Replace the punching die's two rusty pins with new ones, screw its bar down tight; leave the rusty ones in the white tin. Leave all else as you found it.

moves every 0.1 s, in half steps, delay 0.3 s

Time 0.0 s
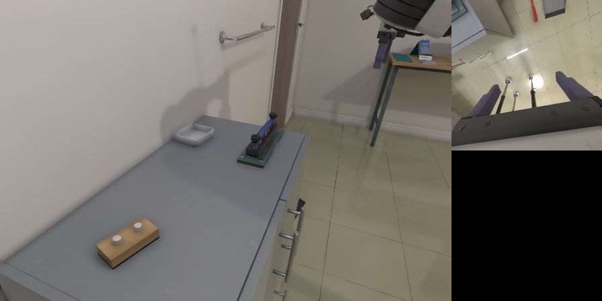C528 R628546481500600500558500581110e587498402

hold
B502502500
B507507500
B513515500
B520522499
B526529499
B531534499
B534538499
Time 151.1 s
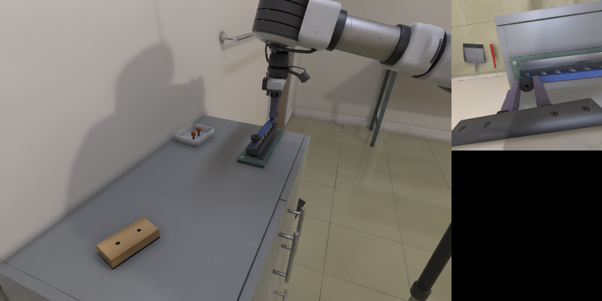C528 R545589473500600500459500409026e526508387

R500502500500626500500
R500502500500626500500
R500502500500626500500
R500502500500626500500
R500502500500626500500
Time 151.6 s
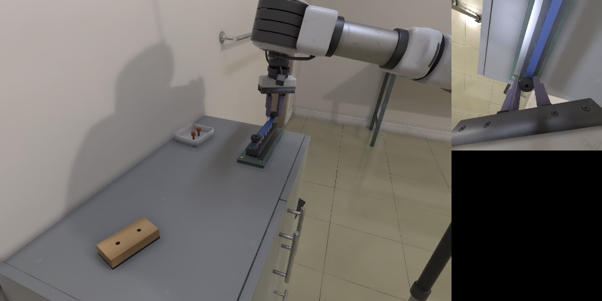C528 R545589473500600500400500498026e525511387

R498502500500626500500
R498502500500626500500
R500502500500626500500
R500502500500626500500
R500502500500624500500
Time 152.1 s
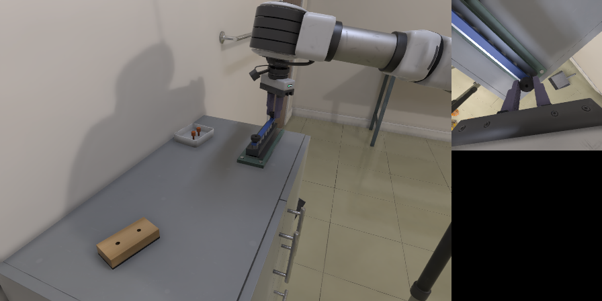C528 R545589473500600500456500590026e525513386

R498500500500624500500
R498500500500624500500
R498500500500626500500
R500500500500618500510
R500500500500574500508
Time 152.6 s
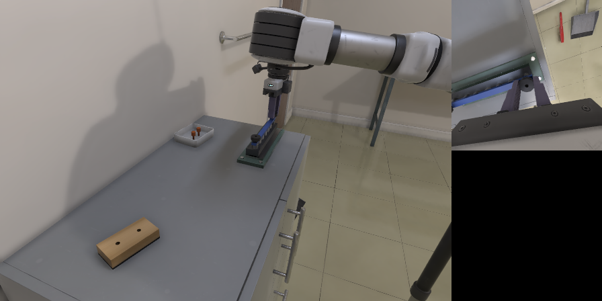C528 R545589473500600500562500579026e524515386

R500500500500528500500
hold
R500500500500492500500
R500500500500450500500
R500500500500404500500
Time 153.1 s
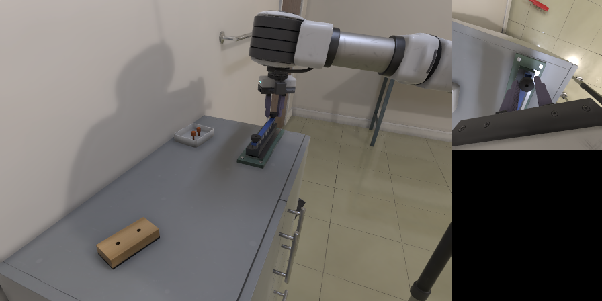C528 R545589473500600500599500512034e524517386

R500500500500380500500
R500500500500376500500
R500500500500376500500
R500500500500376500500e500498500
R500500500500376500500
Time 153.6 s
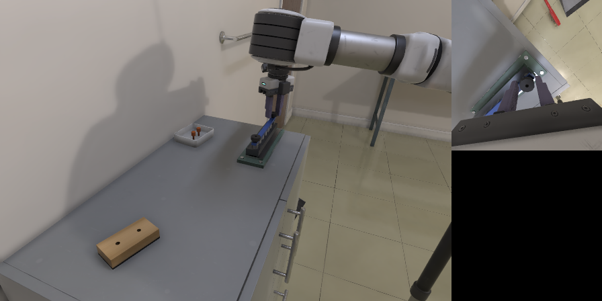C528 R545589473500600500570500572034e524515386

R500500500500376500500
R500500500500374500500
R500500500500374500500
R500500500502376500500
R500500500502376500500
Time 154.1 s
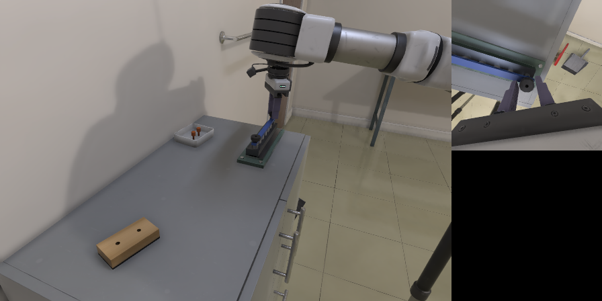C528 R545589473500600500466500594034e525513386

R500500500500376500500
R500500500500376500500e502494502
R500500500500376500500
R500500500500374500500
R500500500500374500500
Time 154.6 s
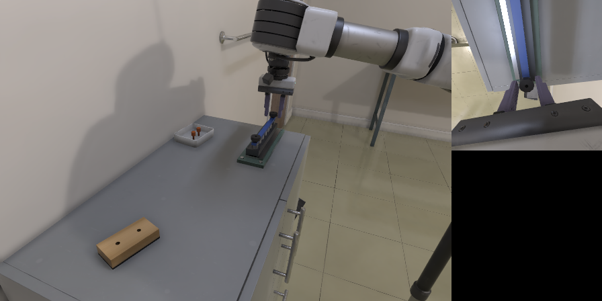C528 R545589473500600500400500510034e525510387

R502500500500376500500
R500500500502376500500e502490500
R500500500500376500500
R500500500500374500500
R500500500500374500500
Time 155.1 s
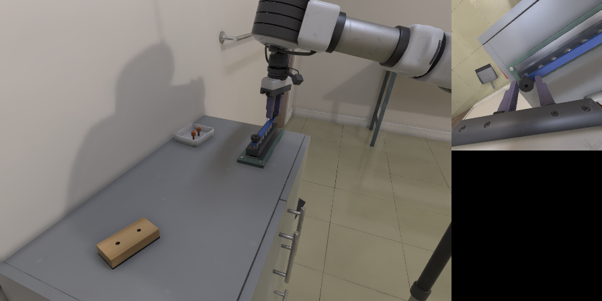C528 R545589473500600500448500415034e526507387

R500500500500376500500
R500500500500384500466e503490505
R500500500500426500500
R500500500500470500500
hold
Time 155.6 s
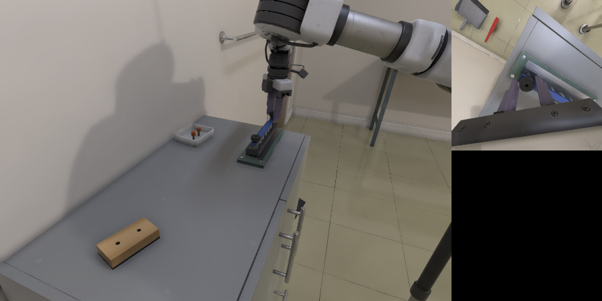C528 R545589473500600500545500411034e527504388

hold
hold
R500500500500508500500
R500500500500550500500
R500500500500596500500
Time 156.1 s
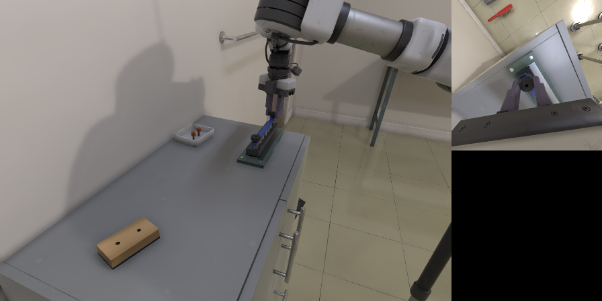C528 R545589473500600500572500431027e527503388

R500500500500620500500
R500500500500624500500
R500500500500626500500
R500500500500626500500
R500500500500624500500
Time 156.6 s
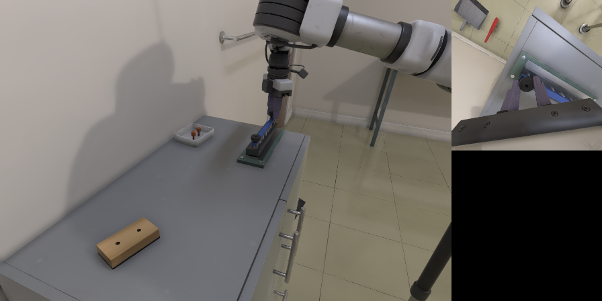C528 R545589473500600500513500401027e526506387

R500500500500624500500
R500500500500624500500
R500500500500626500500
R500500500500626500500
R500500498500624500500
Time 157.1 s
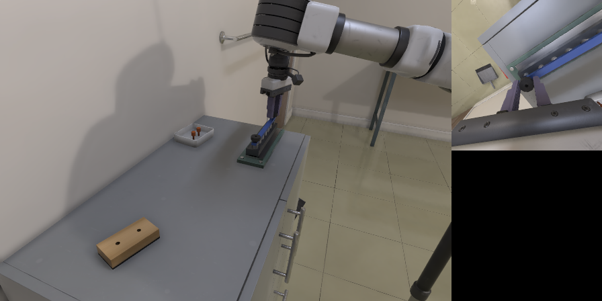C528 R545589473500600500423500437027e525509387

R498500498500624500500
R498500500500626500500
R498500500500626502500
R498500500500624502500
R498500500500624500500
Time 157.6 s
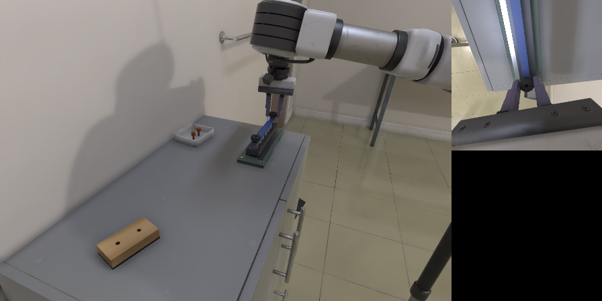C528 R545589473501600500409500542027e525512386

R498500500500624500500
R498500500500624500500
R498500500500626500500
R498500500500626500500
R498500500500624500500
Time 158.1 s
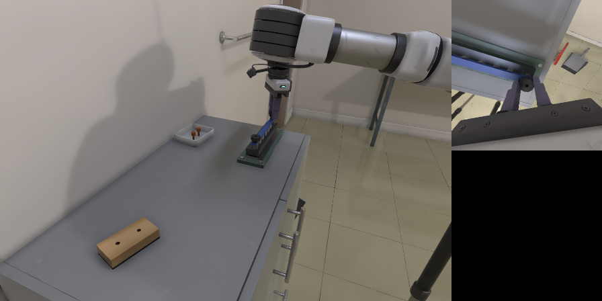C528 R546589473501600500510500599027e524515386

R498500500500624500500
R498500500500616500510
R498500500500576500508
hold
hold
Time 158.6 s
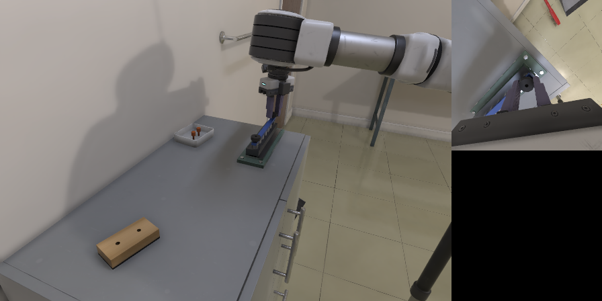C528 R545589473501600500590500544027e524516386

R502500500500500500500
hold
hold
hold
hold
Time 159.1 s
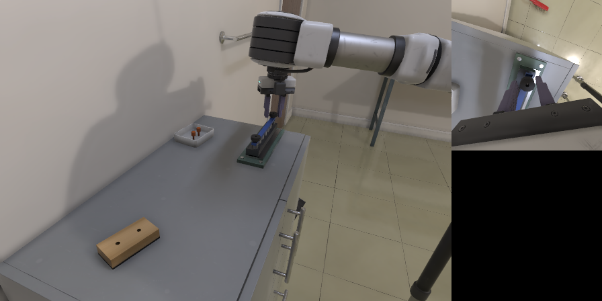C528 R545589473500600500599500512035e524517386

hold
R500500502500450500500
R500500502500400500500
R500500500500376500500
R500500500500376500500
R500500500500376500500
R500500500500376500500e500498500
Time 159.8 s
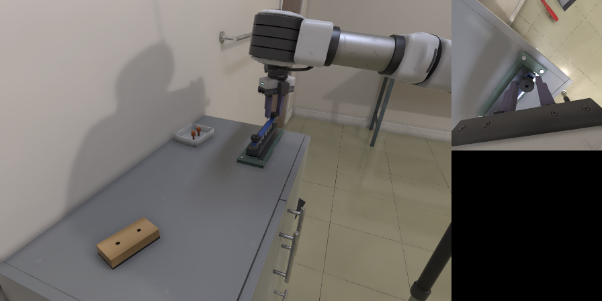C528 R545589473500600500577500563035e524515386

R500500500500374500500
R500500500500374500500
R500500500500376500500
R500500500502376500500
R500500500502376500500
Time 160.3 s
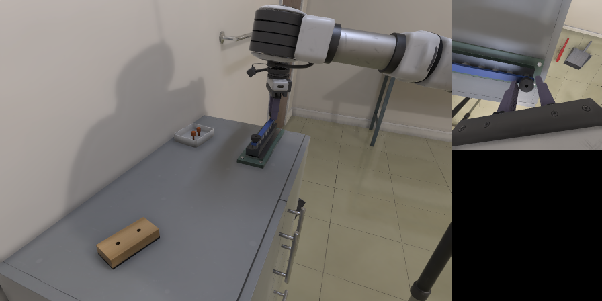C528 R545589473500600500487500599035e525514386

R500500500500374500500e500494498
R500500500500374500500
R500500500500376500500
R500500500500376500500
R500500500500376500500
